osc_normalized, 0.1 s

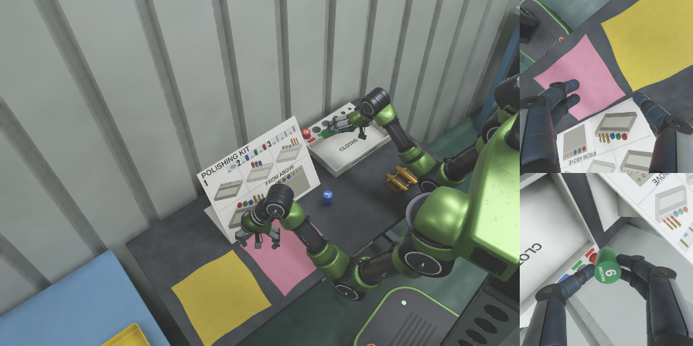R 631 -216 1027, 68 36 -64, 30 66 69, 27, tips 0 -22 144, 12 22 146, -12 22 146. L 525 341 1062, 0 0 -100, 77 64 0, 76, tips 0 47 146, 12 -46 147, -12 -46 147. Base. Camera -19 817 2321, 45 -43 -78, -76 -65 -8

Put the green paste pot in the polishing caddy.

[0.073, -0.035, 0.003, -0.090, 0.034, 0.131, 0.81, 0.000, 0.000, 0.000, 0.000, 0.000, 0.000, 0.000, 0.000, 0.000, 0.000, 0.000, 0.000, 0.000, 0.000, 0.000, -0.21, 0.000, 0.000, 0.000, 0.000, 0.000, 0.000, 0.000, 0.000, 0.000, 0.000, 0.000, 0.000]
